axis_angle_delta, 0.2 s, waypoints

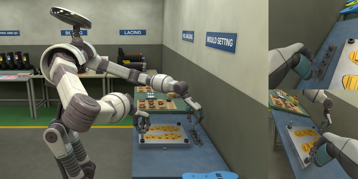R 463 -134 933, 7 3 -100, 82 57 7, 0, tips 22 46 152, 34 64 154, 9 69 154. L 834 73 911, 0 0 -100, -83 56 0, 25, tips 22 -35 153, 34 -81 154, 9 -81 154. Base. Camera 439 -1426 1547, -2 97 -26, 100 1 -1

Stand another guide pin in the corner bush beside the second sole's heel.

right position: -0.1 0.1 -0.2; rotation: -1.00 -0.02 -0.02 1.3; thumb: 0.1 1.4 -0.5; index: -0.2 -0.5 -0.2; middle: 0.0 -0.9 -0.4
left position: 0.0 0.0 0.0; gripper: 2.5; thumb: 0.0 0.0 0.0; index: 0.0 0.0 0.0; middle: 0.0 0.0 0.0
base: 0.0 0.0 0.0
